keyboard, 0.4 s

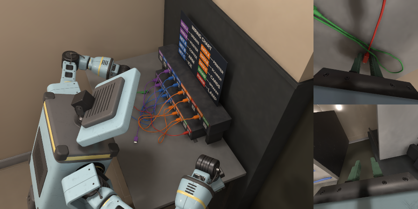R 262 1155 609, 32 94 13, -37 -1 93, 30. L -211 1373 1403, -14 94 31, -90 1 -44, 24. Base. Camera 1388, 1 74 68, 100 -1 0

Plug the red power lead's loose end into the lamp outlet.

L> d8 r44 s3 k1 e10 l1
